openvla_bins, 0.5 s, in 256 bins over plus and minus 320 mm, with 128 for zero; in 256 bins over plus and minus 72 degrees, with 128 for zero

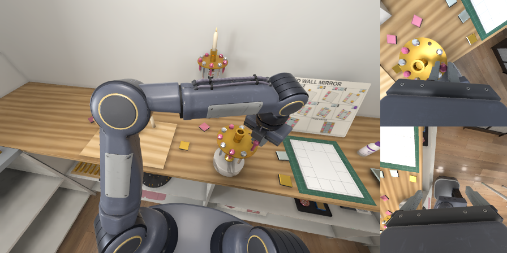R 499 204 234, 0 66 75, 7 75 -66, 110. L 235 47 476, 20 51 84, 66 56 -49, 19. Base. Head 8 49. Camera 1504, 0 -66 -75

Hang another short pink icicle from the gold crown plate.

128 128 128 128 128 128 255 128 134 135 128 128 128 34 128 128 128 128 128
